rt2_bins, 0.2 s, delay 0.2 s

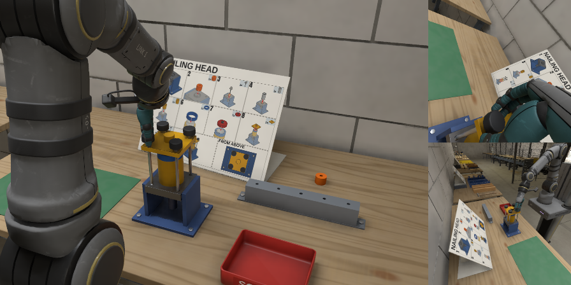R 461 142 220, -1 -1 -100, 84 54 -1, 31, tips 13 18 104, 20 61 105, 6 61 105. Base. Camera -174 -268 605, 82 33 -47, 38 -92 0

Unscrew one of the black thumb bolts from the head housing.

0 128 128 128 128 129 81 157 128 128 128 128 128 128 128 128 128 128 128 128
